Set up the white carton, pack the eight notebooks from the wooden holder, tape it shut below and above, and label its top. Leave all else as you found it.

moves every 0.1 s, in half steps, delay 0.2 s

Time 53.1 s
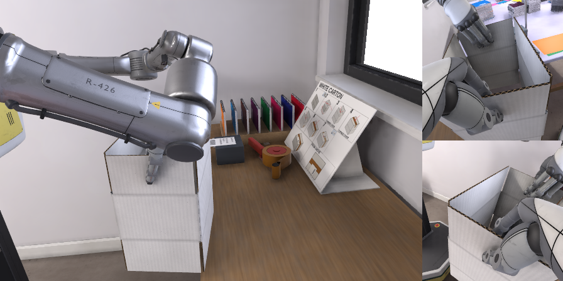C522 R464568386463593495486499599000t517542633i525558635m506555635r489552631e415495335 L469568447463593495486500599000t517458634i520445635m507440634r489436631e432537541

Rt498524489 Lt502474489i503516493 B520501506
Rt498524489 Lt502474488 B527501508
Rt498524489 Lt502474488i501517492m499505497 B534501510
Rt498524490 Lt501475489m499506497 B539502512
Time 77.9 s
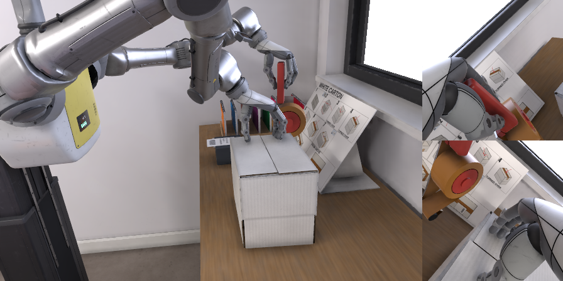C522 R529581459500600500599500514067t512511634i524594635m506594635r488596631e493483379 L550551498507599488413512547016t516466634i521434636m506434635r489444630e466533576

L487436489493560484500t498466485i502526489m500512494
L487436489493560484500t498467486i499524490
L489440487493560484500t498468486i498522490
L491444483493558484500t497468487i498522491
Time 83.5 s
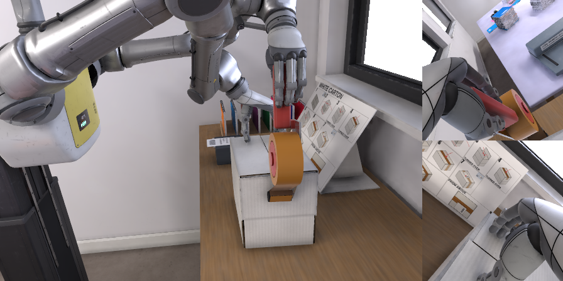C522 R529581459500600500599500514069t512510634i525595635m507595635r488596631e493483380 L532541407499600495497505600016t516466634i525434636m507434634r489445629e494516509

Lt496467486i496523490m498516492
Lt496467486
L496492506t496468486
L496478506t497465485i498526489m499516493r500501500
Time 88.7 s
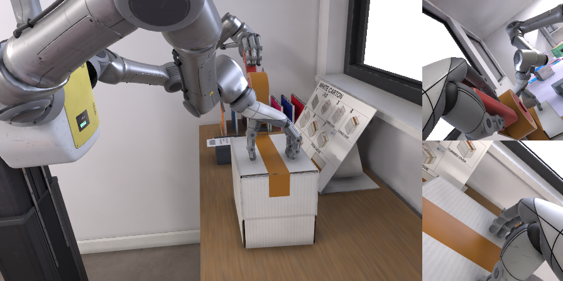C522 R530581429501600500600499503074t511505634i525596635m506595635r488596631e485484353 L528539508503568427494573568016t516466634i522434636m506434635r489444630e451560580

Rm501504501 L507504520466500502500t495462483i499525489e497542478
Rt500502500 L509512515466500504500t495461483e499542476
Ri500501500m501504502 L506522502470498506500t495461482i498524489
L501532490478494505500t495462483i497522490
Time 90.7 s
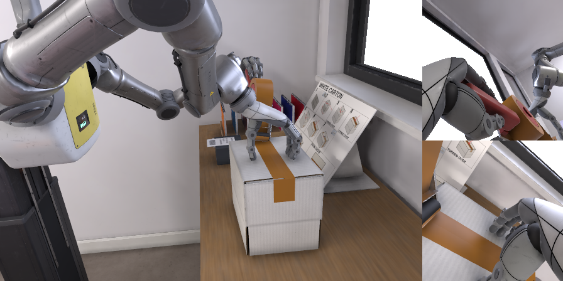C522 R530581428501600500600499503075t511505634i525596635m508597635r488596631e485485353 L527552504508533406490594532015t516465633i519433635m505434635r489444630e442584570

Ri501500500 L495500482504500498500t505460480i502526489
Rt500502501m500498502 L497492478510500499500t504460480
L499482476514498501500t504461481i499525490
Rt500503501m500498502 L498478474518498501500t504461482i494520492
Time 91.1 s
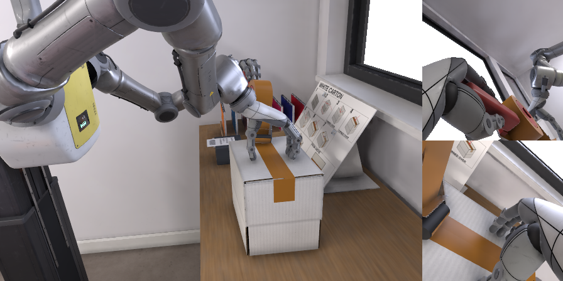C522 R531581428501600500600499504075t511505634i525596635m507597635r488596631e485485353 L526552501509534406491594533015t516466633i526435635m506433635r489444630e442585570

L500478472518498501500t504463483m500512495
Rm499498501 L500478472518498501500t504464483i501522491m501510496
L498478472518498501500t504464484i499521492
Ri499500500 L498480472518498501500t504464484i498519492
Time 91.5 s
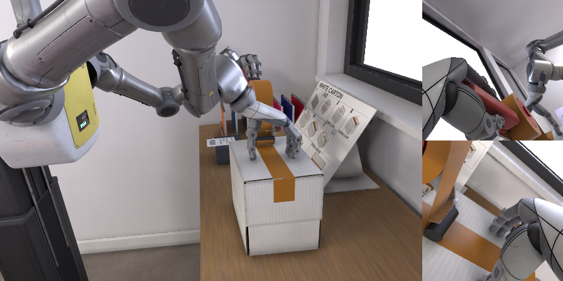C522 R530581429501600500600499504075t511505634i525596635m507597636r488596631e485485353 L526549496509544411490589544016t516466634i524435635m506434635r489444630e445579574

Rt501503499m500498500 L499482476516498501500t504465485m499510496
L499488486510500499500t505465485i496517493
Lt505466485
Re509544481 L498498498502500500500t505465485m499509497
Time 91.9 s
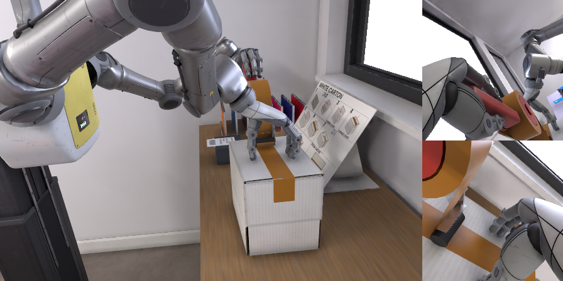C522 R530581429501600500600499504075t511505634i525596635m507597635r488596631e485485353 L526545491510554417489584553016t516467634i526436635m507434635r489444630e447573576

Re512578463 Lt506464484
R496512498t501504501e511596459 Lt506463483
Rm500497501e508596461 Lt506463484m499509496
Re506600468 L500500498e504494502
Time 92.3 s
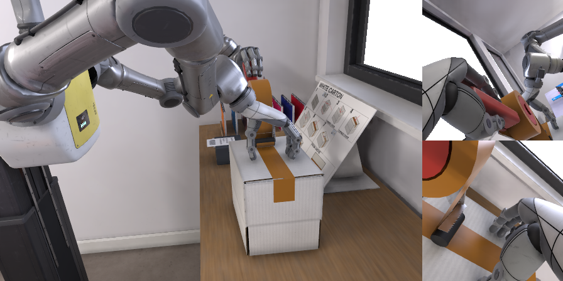C522 R530581429501600499600499504075t511506633i524596635m506597635r488596631e486496347 L526545491510555417489584554016t516467634i524436635m507434635r489444630e447572576

Re504602474 Le504492502
Re503602480
Re501606484
Re498610494
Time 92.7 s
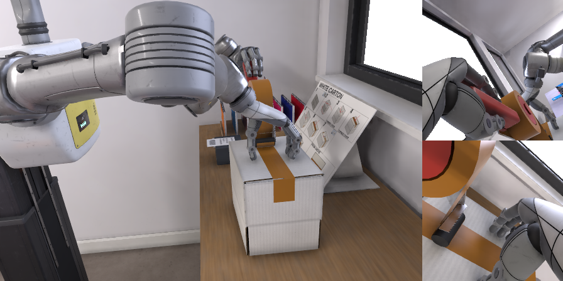C522 R530581429501600500600499504074t511506634i524596635m506597635r488596631e487515341 L526545491510555417489584554016t516467634i524436635m506434635r489444630e447571577

Rt500502500e494614498
Rm500497501e492612506
Re489616513
R496496496e491588515 L497494508508498502500
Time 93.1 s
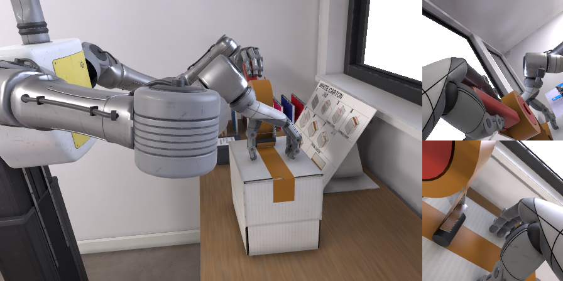C522 R530581429501600500600499504074t511506634i524596635m506596635r488596631e486536340 L526545491510555417489584554016t516467634i524435635m506434635r489444630e447572577

R496464492e498526508 L498486526516496505500
R493444480502492500500t500499500m500498500 L503476544522496507500t508463483i498518493m500509497
R490452461504474496500t500498500m500501499 L517470549524498505500
R488478439504460494500m500502499 L537466546522500503500
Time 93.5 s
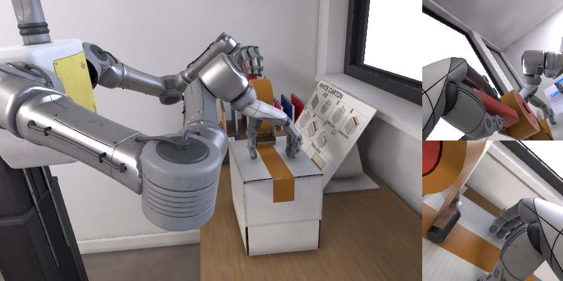C522 R531576428500600500600500504071t512508634i524596635m506594636r488596631e484544340 L527544495510560421487580559016t516467634i524436635m506434634r489444630e447565581

R487500423505452492500 L561462542520504501500
R487508417505448492500t500499500 L560466532
R487510413505448492500 L533474516t509464484
R483508415505448492500 L504490504502500498500t509465484i498520492m500511495
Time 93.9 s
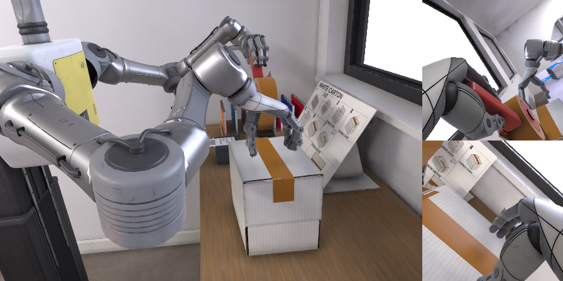C522 R528573415505600503594494533073t511506634i524596635m506596635r488596631e467540320 L536538506507571430486570570016t516466634i524435636m506433636r489444630e456553579

R481506417507448492500 L492494500500500498500t509465484
R485506417507448492500 Lt509465484
R489510415505450492500 Lt509465484
R492508430506460494500 Lt509465484
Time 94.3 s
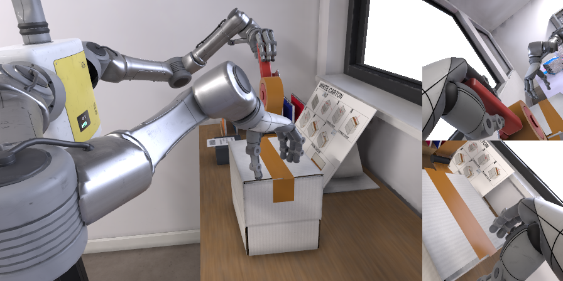C522 R525575398509599509574488566074t511506634i524596635m506596635r488596631e446528305 L539536507508572431487569571016t516466633i524434636m507433636r489444630e457552579

R496500464506478496500 Lt509465484
Lt510465484
R498498500 Lt510465484
Lt510465484
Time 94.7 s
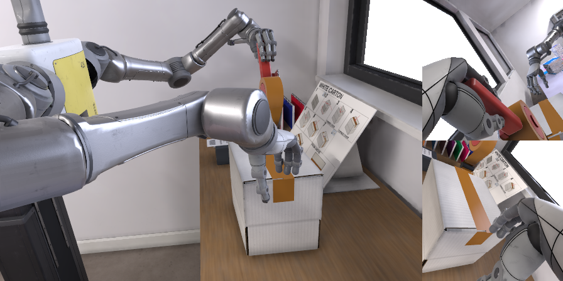C522 R524576387510598515556482581074t511506634i524596635m506596635r488596631e439520302 L539536507508572431487569571016t516466633i524434636m507433636r489444630e458552579

R499498512498510502500 L494498502496500498500t510465484
R504498538494528506500 L486504505492502498500t510465484
R508496564495542508500 L481508509488502499500t510465484
R511494575495548508500 L481508511486502499500t511465484
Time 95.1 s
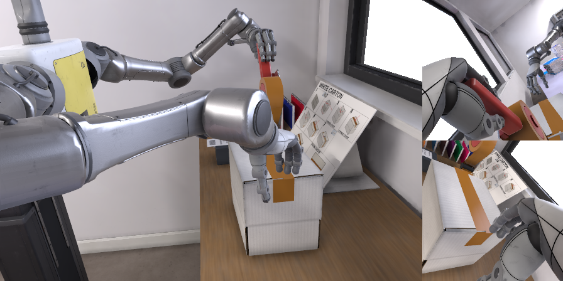C522 R525576388509599513561484578074t511506634i524596635m506596635r488596631e442523303 L538537507508572431487570571016t516466633i524434636m507433636r489444630e457554579

R511492575494550506500 L481508509486502499500t511465484e484524503
R513492573494550506500 L478510507486502499500t511465484
R512492571494548506500 L478510507486502499500t511465484
R510494571494548506500e600532586 L479506509486502499500t511465484
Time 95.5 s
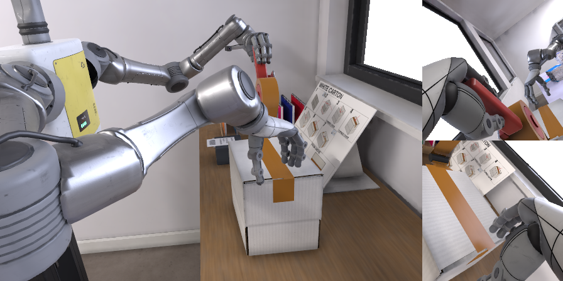C522 R527576403506600506585491553074t511506634i524596635m506596635r488596631e458535312 L535539508508566425488575565016t516466633i524434636m507433636r489444630e452559580

R510496569492548506500e596524592 L479506509486502501500t512465484
R508500562492546506500 L478508507486504501500t512465484
R505510548494536506500 L480510507486504499500t512465484
R504520530 L480508505486502499500t512465484
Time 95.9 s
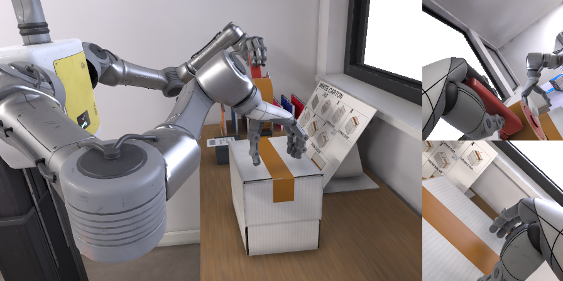C522 R530575417502600501598498521074t511506634i524596635m506596635r488596631e477541329 L531541510507559420489581558016t516466633i524434636m507433636r489444630e448564581

R499530514498506500500 L478508503486502499500t512465483m499512494
R496534502 L478508503486502499500t512465483
R496530498500500500500 L482506497488502499500t513464483
R498518498 L491502485t513464483
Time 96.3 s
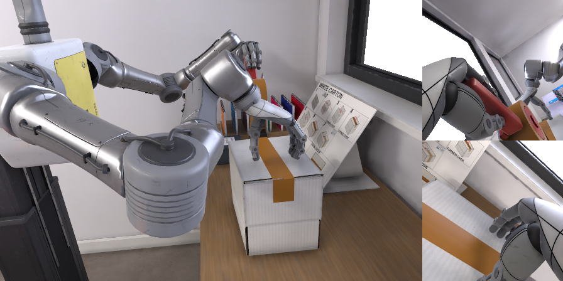C522 R531580423500600499600500508074t511506634i524596635m506596635r488596631e481546336 L527543512506552415491585551016t516466633i524434636m507433636r489444630e444570580

Rm500501501 L500498472494502500500t513463482i498521492
Ri501500500 L506498468494502500500t513463482
L504498472488500501500t513463482
L501502482478496501500t513463482
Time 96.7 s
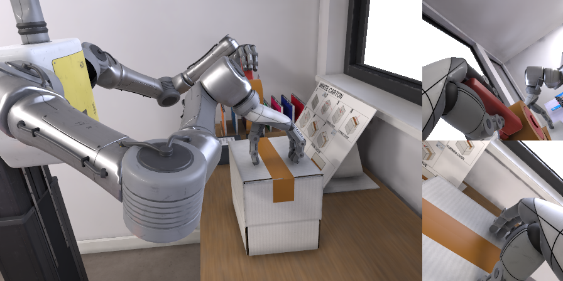C522 R531581423501600499600499508074t511506634i524596635m506595635r488596631e481546336 L526544508505548412492588548016t516466633i524434636m507433636r489444630e445572578

L499508490476494503500t514463482e487538483
Rm500502501 L500516492482494503500t514461482i498518492
L501522488t515459481
L501526484492498500500t515458481
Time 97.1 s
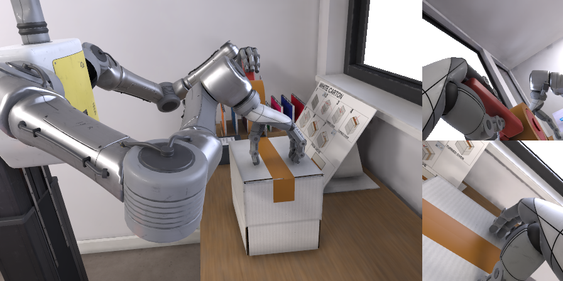C522 R532581423501600499600499508074t511505634i524596635m506595635r488596631e481546336 L526546506507540408488591539017t515469634i523437635m507435635r489444630e443577576

Rt500501500m501503501 L499522484t515457479i499518493
Ri501501500 L499510488490500501500t515455477i499519492m499511494
Ri501501501m501503502 Lt515455477
Lt515455477
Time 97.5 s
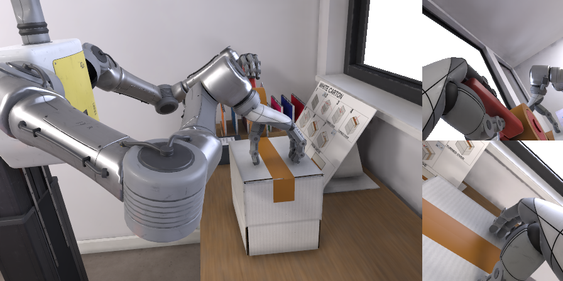C522 R532581423501600499600499508074t511505634i525596635m506595635r488596631e481546336 L526551505508541409487591540017t515468634i522436635m507435635r489444630e442579575

Rm501503502 Lt515455477
Ri501501500 Lt515455477
Rm501503501 L501500486490502499500t515455477
L505504482492506497500t515455477
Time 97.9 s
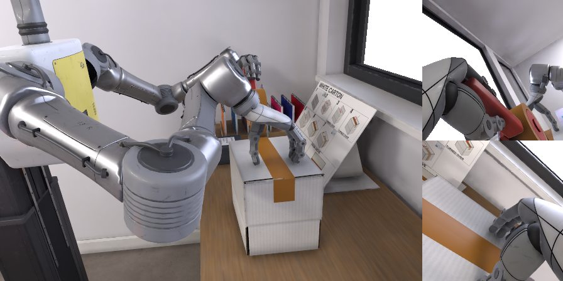C522 R531581423501600499600499508074t511506634i525596636m506596635r488596631e481546336 L527551505508541409487591540017t516468633i522436635m506435635r489444630e442579575

L504498474496504498500t515455477
Rm501503501 L502486468500502500500t515455477
L500478464504500500500t515455477i500518493
Ri501501499m501504501 L498474462506500500500t515455477
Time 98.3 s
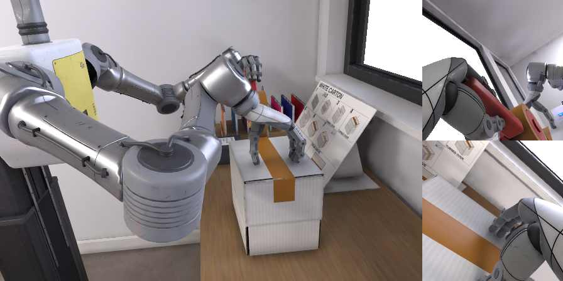C522 R532581423501600499600499508074t511506634i525596636m506596635r488596631e481546336 L527551503506545411489589544017t515469633i522436635m506435635r489444630e445577575

Ri501500499 L498476462506500500500t515455477i500519492
L498474462506500500500t515455477
Ri499499500 L498474462506500500500t515456478i498520492
Rt500499501 L498476462504500500500t515456478e518476501
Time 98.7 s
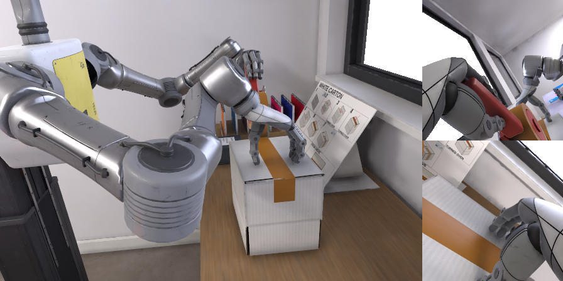C522 R531581423501600499600499508074t511506634i526597635m507596635r488596631e481546336 L527548497506556418488582555016t516468633i525437635m506435635r489444630e448569578

L498482472500500500500t515457479e514486497
R496514498 L497490486t515457479
R496486496 L495490508494498500500t515457480
R493456490502496502500 L494482530496496500500t515458480
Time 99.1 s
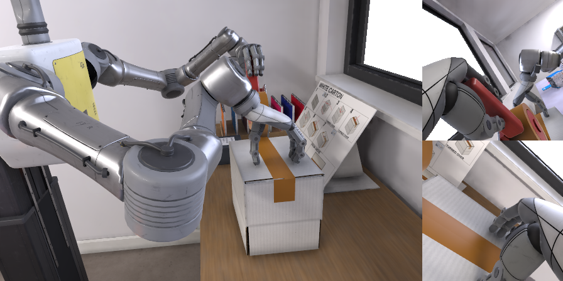C522 R531581423500600499600500508073t511506634i525596635m507596635r488596631e481546336 L527544493507564424488576563016t516468633i525437635m506435635r489444630e450563580

R490448475502484498500m500500501 L503472544500496500500t515459480
R487464457504468494500t500500499m499497499 L515468549506498500500t515461481
R484486441506458494500e429472414 L539460546510500499500t515462482i496520491
R484502429506454494500 L559458540510504499500t515462482
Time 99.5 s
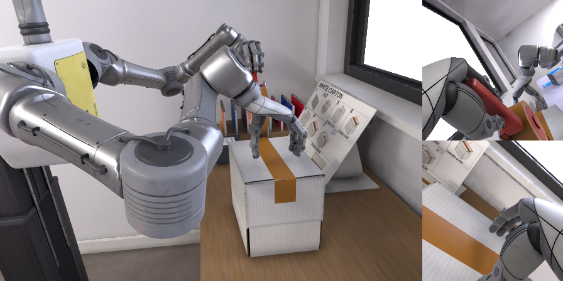C522 R531574419501600499599499515076t511505635i525596635m507599636r488596631e477541329 L529541500508566425486575565016t516467633i526436636m507433635r489444630e449559583

R485508425507452492500 L546468525506504498500t515463483i497519492
R485510425507450492500 L519486509t515462482
R481508427507450492500 Lt515461481i498520492
R481506427507450492500 Lt515461481
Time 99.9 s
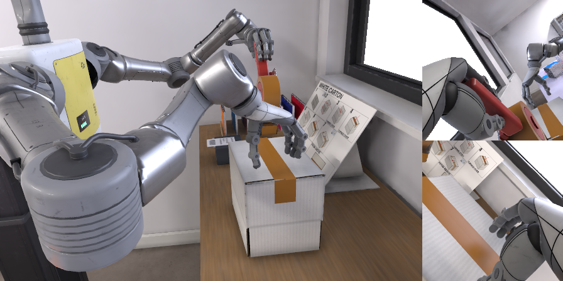C522 R528574405506600504588493547074t511506634i525596635m506596635r488596631e457534311 L538535507507571430488571570016t516467633i524435635m506433635r489444630e457552579

R483506425505452492500 Lt515461481
R488508429505454492500 Lt515461481
R493504452506470496500 Lt515461481
Lt515461481
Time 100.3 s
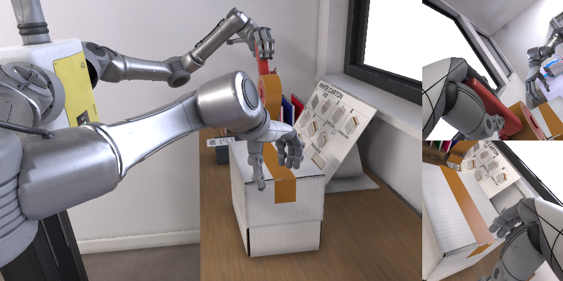C522 R524576389510599511561485578075t511505634i525596635m506596635r488596631e441522302 L538535507508571430488570570016t516466633i523435636m506433635r489444630e457552580

Lt515461481
Lt515461481
Lt515461481
Lt515461481
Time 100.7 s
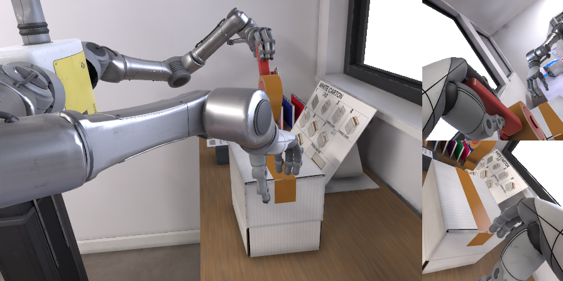C522 R524577387509599514557484580075t511505634i525596635m506596635r488596631e440520302 L538535507507571430488570570016t516466633i523435636m506433635r489444630e457552579

Lt515461481
L496496500t515461481
Lt515461481
Lt515461481
L496496500t515461481
Lt515461481
R500504498499494490500t501504500i500496500m500497500r500496500 L498504504498492506500t515461481
R506518494500482474500t501507500i500492500m500493500r500493500 L505522512495474516500t515461481
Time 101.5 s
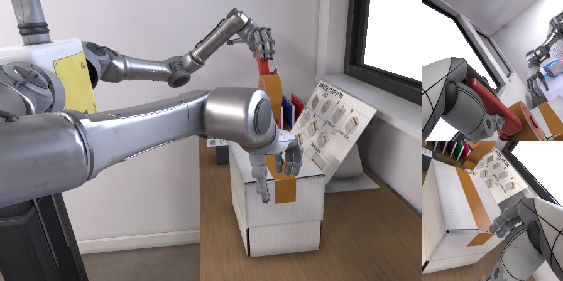C522 R524577387509599513557484580075t511505634i525596635m506596635r488596631e440520302 L538535507508571430488570570016t516466633i523435636m506433635r489444630e457552580

R509532491500472460500t502510500i500490500m500490500r500490500 L509534517494460524500t515460480e452504535
R513536491499470456500t502511500i500489500m500490500r500490500 L509538519494456526500t515460480
R513536489499468456500t502511500i500495500m500490500r500490500 L509538519494456526500t515461481
R515538489499468456500t500503500i500495500m500495500r500495500 L511540519494456528500t515461481
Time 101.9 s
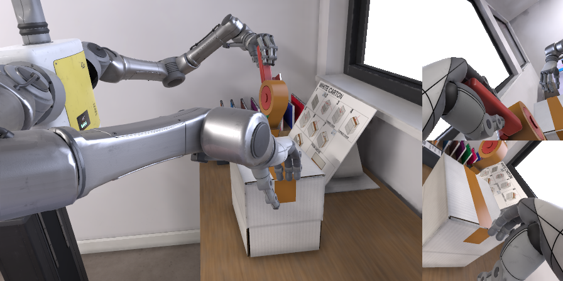C522 R528582385530594516537472589054t513516634i525585635m506586635r488586631e437523301 L540542510513571431461567563016t516466633i523435636m506433635r489444630e448552586

R517538489499468454500t500502500i500496500m500495500r500497500 L511538519496456528500t515461481
R517538489499468454500t500498500i500500501m500499500 L511538519496454528500t515461481
R515538487499468456500t500508499i500497499m500497499r500499500 L511536517496454526500t515460480
R515538487499468456500t500500501i500499500m500499500 L511534517494454526500t515460480
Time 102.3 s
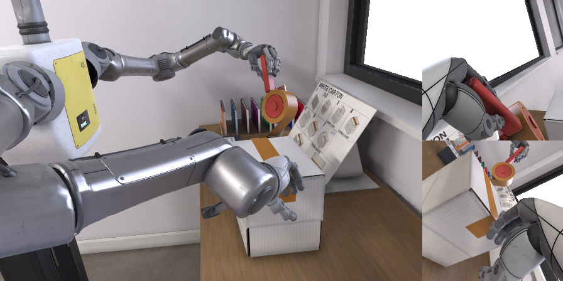C522 R533590383554580526505466594043t514520634i525580635m506579635r489580631e435534300 L543551514518574435430556544016t516466633i523435636m506434635r489444630e438545594

R517538487499468454500m500500501 L509532517494456526500t515460480
R519538487499468454500t500508499i499494500m500497500 L511536519494458526500t515461481
R521540489499468456500t500501500i500499500m501500500e509606546 L515540523496456526500t515460480i499521491
R521540491499470456500i500501500m500501500e519588549 L520542527496454526500t515460480
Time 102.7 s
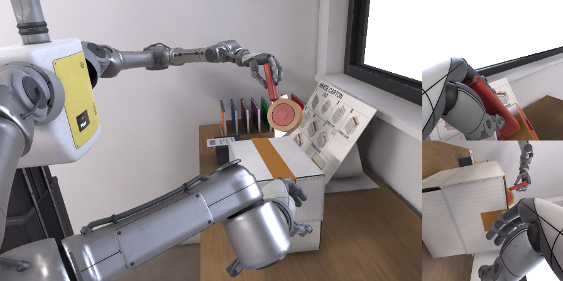C522 R537597381569559541473469591039t514523634i525578635m506578636r489580631e431561305 L546559518523576439410540517016t516466633i522434636m506434635r489444630e435539596

R518532493500476462500 L522540527496454526500t515461481
R508516496499486480500 L520538525496454526500t515461480
L517534523496454526500t515460480i499522491
L513532521496454526500t515460480
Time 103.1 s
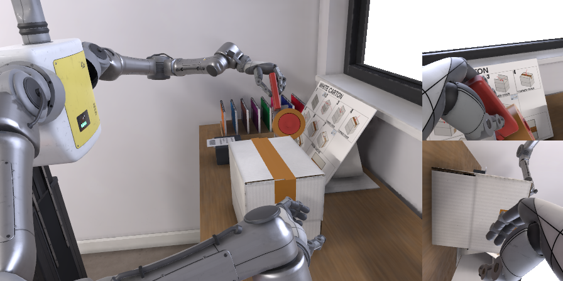C522 R541603380574541554451478584040t514523634i525578635m506579636r489580631e434575313 L551569524525580445403521486016t516466633i522434636m506434635r489444630e438550593

L511532517495464522500t515460480
L511538513499480512500t515460480
L509540511500494502500t515460479
L502540506t515460480
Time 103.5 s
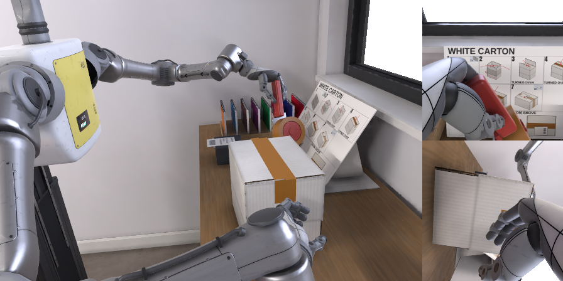C522 R541603380574542553451479584040t514523634i525579635m506579636r489580631e434575313 L555579528525583450408505462016t516465633i521433636m506434634r489444630e442555589

L498528502t515460480
L496512500t515460480
R498498500 Lt515460480
Lt515461480
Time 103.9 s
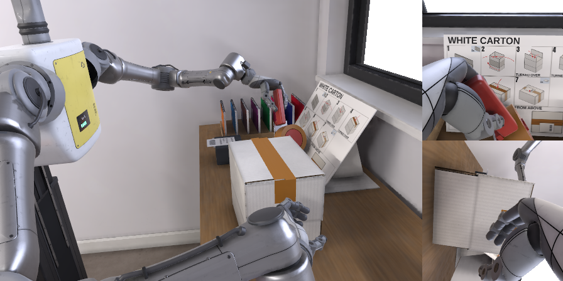C522 R541603380574542553451479584040t514523634i525579635m506579636r489580631e434574313 L555583528526582450408505462016t516465633i521433636m506433635r489444630e441559588

Lt515461480
Lt515461480
L496502502t515463481i501522491m500512495
L489512517506500502500t514467485i501519493m500510496r500499500
L480526533512502507500t513471488i501518494m500509497
L474536540517504509500t512473489i500517494
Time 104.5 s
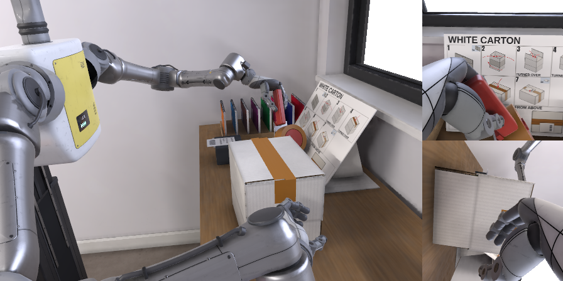C522 R541603380574542553451479584040t514523634i525579635m506579636r489580631e434574313 L555584529525583450408505462016t516465633i522433636m506433635r489444630e440559588

L474540538517504509500t512475491
L476540534519504509500t511477492i499516495
L478538529519504509500t511478493
L478540525517502509500t510479493m500510496
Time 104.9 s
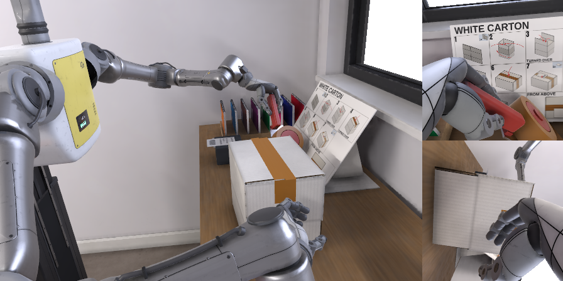C522 R541603380574542553451479584040t514523634i525579635m506579636r489580631e434575313 L550591537519589458407503464016t516465633i524433636m506432636r489442630e437556591

L477544523517502511500t510480493r500502499
L479548521519504511500t510481493r500503499
L483548517519504511500t510482494r501503499e508502496
L483552513521504511500t509483494r501503498e510506493
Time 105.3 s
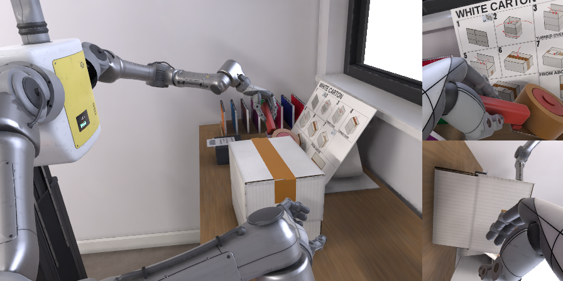C522 R541603380574542553451479584040t514523634i525579635m506579636r489580631e434574313 L545600543511594467406499466016t516464633i525432636m507431636r488439632e435556592

L483552511521502509500t509483494i498516494e509512491
L483554509519502509500t510483495m499510496r501508496
L484554507519502511500t510482495i498514495m499509496r501513494
L486554505519502511500t510480494i498513496m499507497r501515494
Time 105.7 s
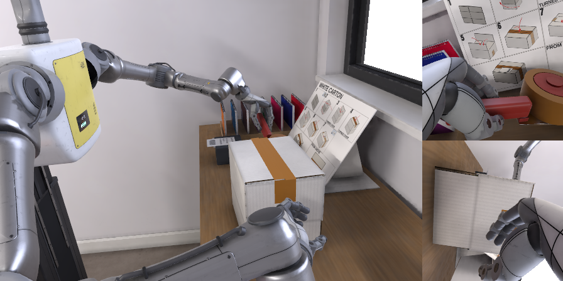C522 R541603380574542553451479584040t514523634i525579635m506579636r489580631e434575313 L542611547504597478406496467016t516465633i525433636m507432636r488433634e436558591

L488554501519502509500t510479494m500506497r501513494
L490556501519502509500t511478494i499510497m500505498
L490554503517500509500t511477493m500504498r500512495
L492536502510500507500t511477493i499508498r500511495
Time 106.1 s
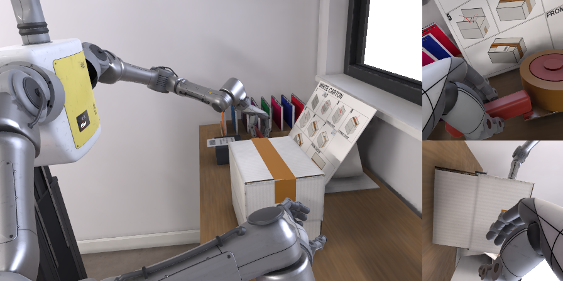C522 R541603380574542553451479584040t514523634i525579635m506579636r489580631e434575313 L539624548496599490405493468017t515469634i524436635m507435635r489435633e439562588

Lt511476493m500503499
L498500500t511476492
Lt511476492i500507497m500502499
R498498504 L498500500504498500500t509481494i500506498r500508496
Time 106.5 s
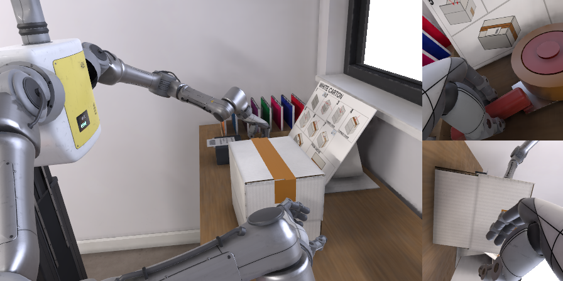C522 R541603380574542553451479584040t514523634i525579635m506579636r489580631e434575313 L538630549492600495406491468017t515469634i523437635m507435635r489436632e440564586

R495498522 Lt504493499i500502500m500501500r500503499
R493498543 L500496500t500501500i499500500m500500501r500501500
R494498534 Li499499500m500499500r500499500
R495498516 L498494500t500500499
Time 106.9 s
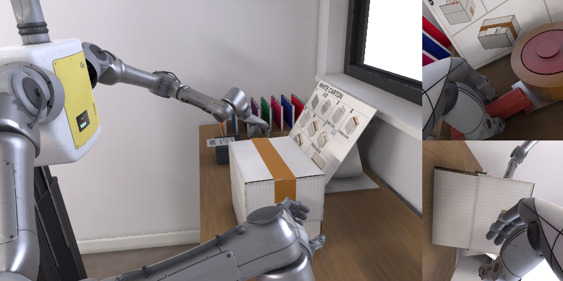C522 R541603383574542553451479584040t514523634i525579635m506579636r489580631e434575314 L538630549492600497406491468019t515470635i524436636m507435635r489435632e440565586

L498486500t500500499i500499500m500498500r500499500
L498476500t500502500i500497500m500497500r500497500
L498464500t499505500i500492500m500493500r500493499
L498452500t499507500i501488500m500490500r500490499e507470510
